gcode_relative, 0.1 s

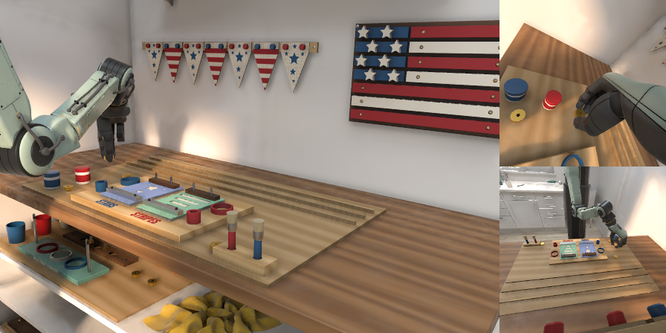R 407 466 94, 0 2 -100, 10 99 2, 18, tips 20 38 148, 30 75 150, 9 74 149, -13 51 67. Base. Camera 192 -825 380, 45 86 -24, 89 -45 2

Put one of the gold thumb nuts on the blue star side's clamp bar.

G91 G1 X-0.2 Y0.0 Z8.2 A0.0 B0.0 C0.0 S2.9
